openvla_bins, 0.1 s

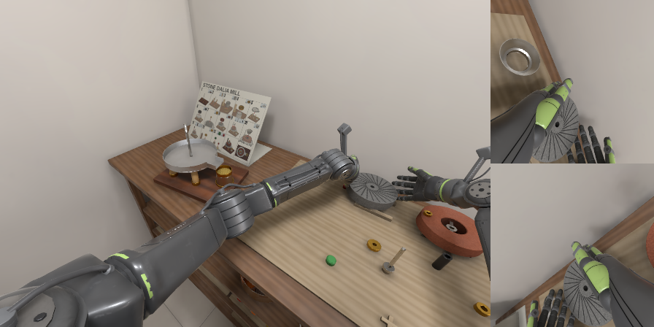R 444 31 624, -70 -27 66, 62 23 75, 28, tips 56 104 74, 27 144 96, 4 151 106, -21 148 93, -45 126 81. L 413 21 633, 99 14 9, 10 -5 -99, 30, tips 55 -104 74, 26 -144 97, 4 -154 102, -20 -148 92, -44 -127 78. Base. Head 28 36. Camera 525, 0 -81 -59

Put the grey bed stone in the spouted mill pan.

128 127 127 128 128 127 72 128 128 128 128 128 128 128 127 129 129 128 129 128 127 129 128 127 127 128 128 128 78 128 128 128 128 128 128 128 128 128 129 129 128 128 129 129 128 128 128 128 128
